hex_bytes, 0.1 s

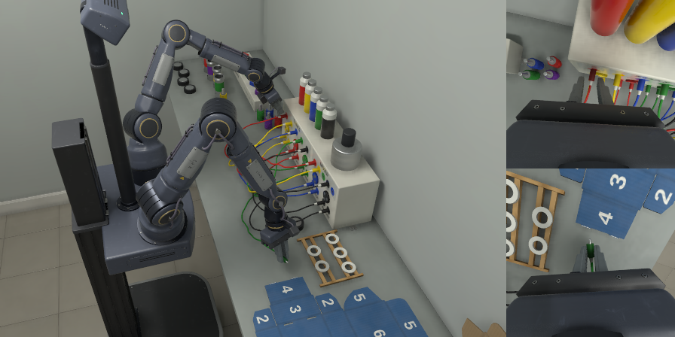R 95 1231 1021, 16 97 -20, -77 -1 -64, 12. L 104 1112 1681, 43 89 18, 39 0 -92, 24. Base. Camera 1301, 0 65 76, 100 0 0

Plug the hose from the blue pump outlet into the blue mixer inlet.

80A79B71483E80371DFFF7B27998048657FB742C71800800800
